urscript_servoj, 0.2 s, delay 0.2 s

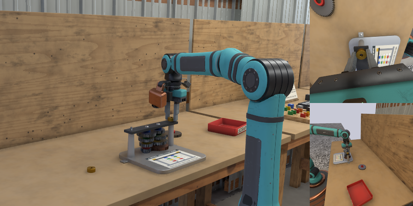R joints 21 -4 100 0 84 -119, 578 -203 138, 0 0 -100, -99 -13 0, 29. Camera -459 1051 525, 66 -73 -20, -74 -67 3
servoj([0.3724, -0.0690, 1.7467, -0.0022, 1.4626, -2.0702])
rq_move(188)

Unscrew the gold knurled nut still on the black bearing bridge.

servoj([0.3732, -0.0695, 1.7467, -0.0014, 1.4625, -2.9070])
rq_move(255)
